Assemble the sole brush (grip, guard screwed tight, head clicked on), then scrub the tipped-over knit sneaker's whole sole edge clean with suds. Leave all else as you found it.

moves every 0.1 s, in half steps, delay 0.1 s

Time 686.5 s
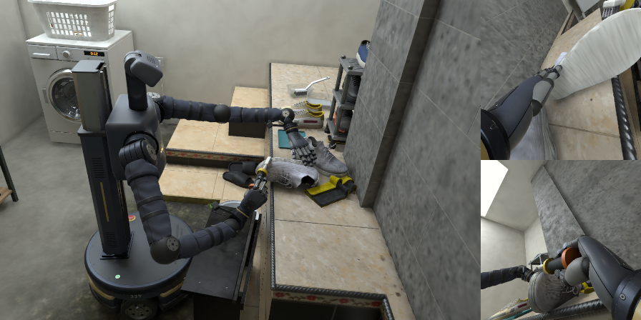C532 R531703539535478591544418463013t510533623i525562626m507560625r490543556l478541551e453712450 L575714594509598480458521588030t557397574i527357597m504347602r482355597l460377585e488681642

R482526503500506477500 Lt497499500
R485526502501506475500 Lt497499500i499505505
R489528501501506473500t507531486i495474488m499485493
R491530504501504473500
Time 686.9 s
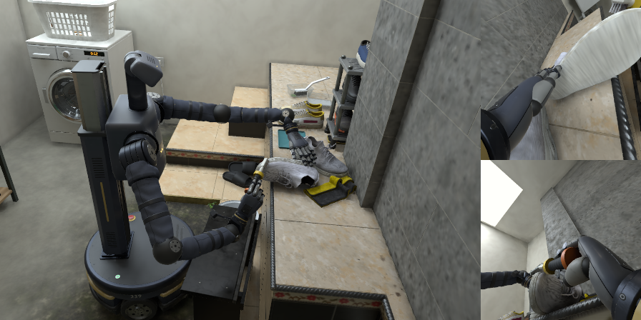C532 R527707539536467587525413457013t510533623i525562626m507560625r490543556l478541551e454719456 L575714594509598481459521588030t557396574i526357597m504347602r482355597l460377585e488681642

R491532504501504475500 Lt497499500
R493530504503506476500t507532486m499487494 Li499505506
R495528505503506476500
R496528505501506475500
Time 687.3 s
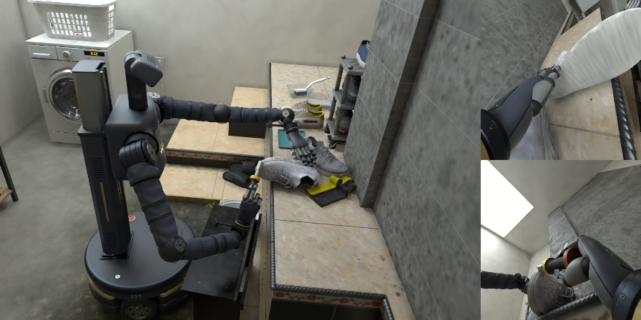C532 R525713539533457584506412452014t512532623i521564626m506559625r490543556l478541551e456725464 L575714594509598481459521588029t554396574i526356597m504347602r482355597l460377585e488681642

R496528507501506475500 Li500505506
R496528507502506480500
R498528508501504482500t507532486i499472487 Li500505505
R500528508501504484500 Li500506506
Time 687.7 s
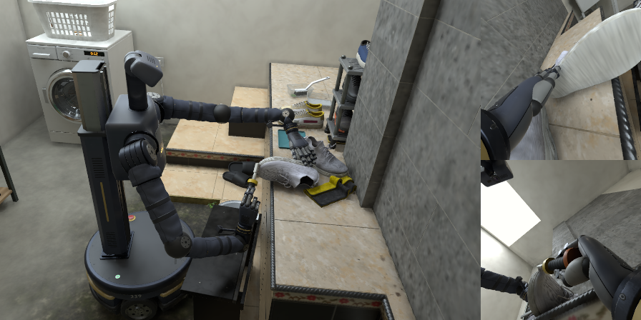C532 R523718540529448581488415449014t513532623i521564626m506558625r490543556l478541551e459729473 L575714594509598481459521588029t554396575i526356597m504347602r482355597l460377585e488681642

R502528509501504484500
R502526509499504487500 Lt500499500
R502522509498504491500
R502514507498502493500 Lt501500500
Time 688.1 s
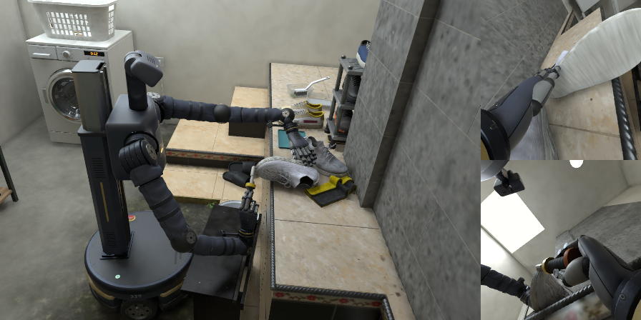C532 R523724541525443579477418448014t514532624i522563626m506557625r490543556l478541551e463732481 L575714594509598481458521588029t554395574i527356597m504347602r482355597l460377585e488681642

hold
hold
hold
R501498504496504501500 Lt502500500
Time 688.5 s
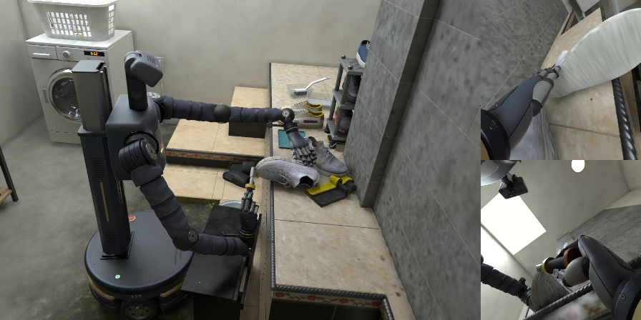C532 R523725542523443578475419448014t514532624i522563626m506557625r490543556l478541551e464732484 L575714594509598480458521588029t554395575i527356597m504347602r482355597l460377585e488681642

R498494508495506503500e495494482
R495492509493508502500
R493490509493508502500
R493490509493508502500
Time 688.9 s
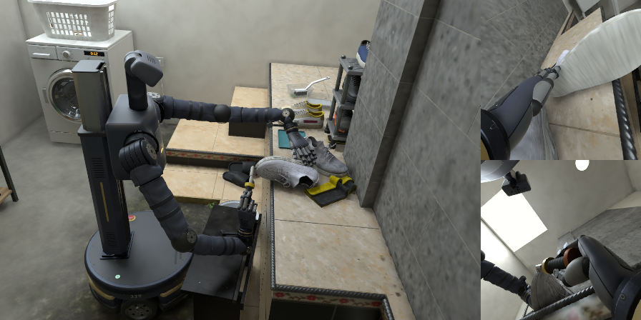C532 R521724543527445579473417451014t514532624i522563626m506557624r490543556l478541551e463731482 L575714594509598480458521588029t554395575i527356596m504347602r482355597l460377585e488681642

R496488507495506505500 Lt503501499
R499486504496504507500m499489495
R504480499497500512500 Lt504501499i498506506
R507472496498498516500
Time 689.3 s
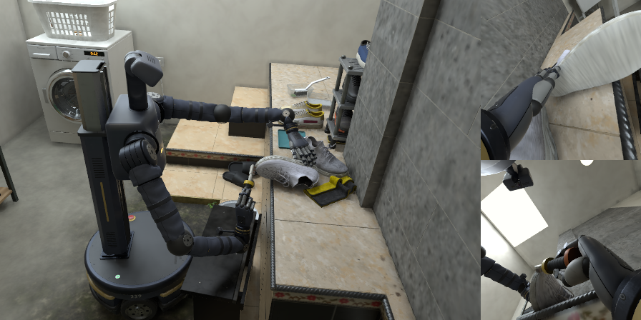C532 R520722544531449580475414455013t514531624i522563626m506556624r490543556l478541551e460731477 L575714594508598480458522588029t553396574i527356596m504347602r482355597l460377585e488681642

R505468495496496520500t505533485m500492496 Li498507507
R507466496495496524500 Lt505502499
R507466496496496528500i497472487m500494497 Lt505502499
R509468496496496530500 Li499507507
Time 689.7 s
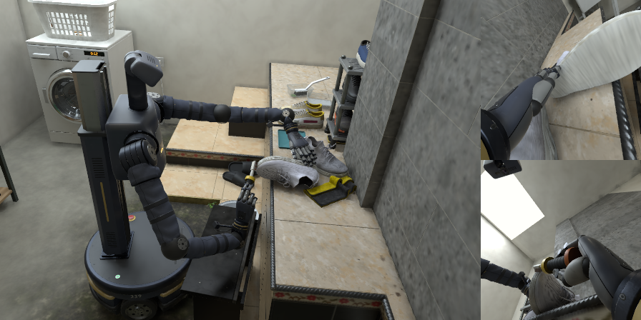C532 R522715543535456583490411456012t515532624i522563626m505555624r490543556l478541551e457728469 L575714594508598480458522588029t555396574i526357597m504347602r482355597l460377585e488681642

R509470496495496532500 Lt503501500
R511470497494494534500 Lt501500500i499506506
R511470499494494534500m501496498 Li500506506
R513470499494494534500e491466460 Lt499500500
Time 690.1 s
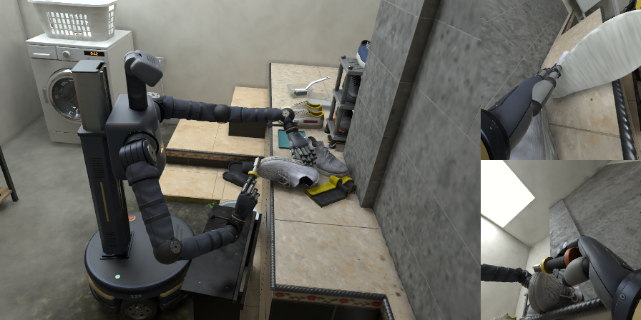C532 R524709543540468586514410460011t515532623i525563626m505553623r490543556l478541551e453723460 L575714594509598480458522588029t557397574i526357597m504347602r482355597l460377585e488681642

R516472501494494534500 Lt502501500
R518472501494496534500
R521474500495496532500 Lt499500501
R523478500494494529500 Lt499499501i500505506
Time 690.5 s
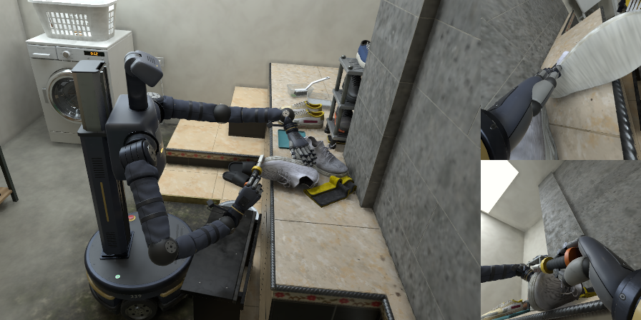C532 R527703543542482589538415464011t515532623i525563626m506554623r490543556l478541551e451716452 L575714594509598480458522588030t557397574i526358597m504347602r482355597l460377585e488681642

R525480501495494526500 Lt498499501
R527482501496494522500 Lt501500500
R527484501494494521500 Lt502501500i501505506
R529484502494494521500 Lt500501500
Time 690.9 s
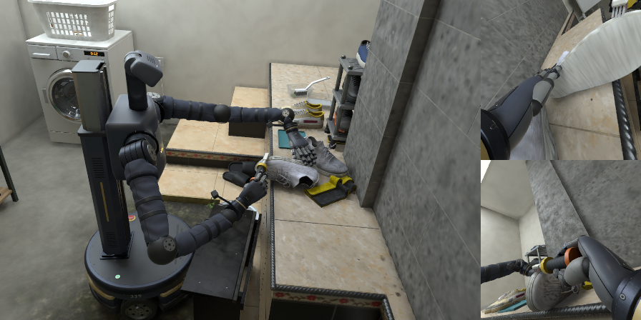C532 R532699543539492592555422470011t514532623i525563626m506554623r490543556l478541551e452711448 L575714594509598480458522588029t557396575i526357598m504347602r482355597l460377585e488681643

R529486500494496521500t506533485i494472486m499497498
R525488499494496521500 Lt500500499i501505505
R521490500495496517500 Lt499499500i501504504
R512496501497498510500 Li501504505
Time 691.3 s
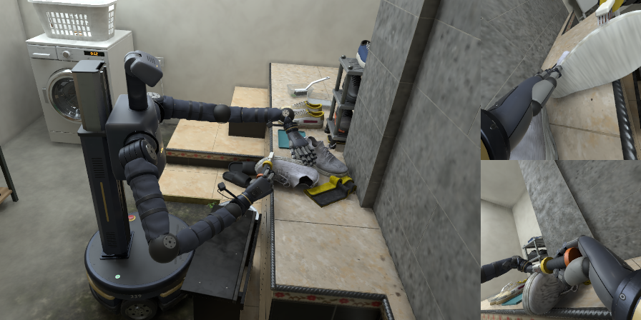C532 R538696544535501594568431475011t514532623i527562625m505554623r490543556l478541551e453707447 L575714594509598480458522588030t557397574i527357598m504347602r482355597l460377585e488681643

Rt507533485m500498500 Lt498499500
Li501504504
hold
hold
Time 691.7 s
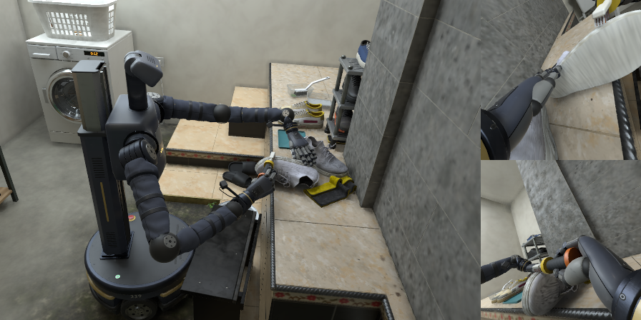C532 R538696544535502594570433476011t514532623i527562625m505554624r490543556l478541551e454706446 L575714594509598480458522588030t557397574i527357597m504347602r482355597l460377585e488681643

R501482496494498500500 Li500505504
R500464494488496499500 Lt498499500
R501450490484496498500
R501442488484496498500t511532485i492472486m500497498 Lt497499500i501506506
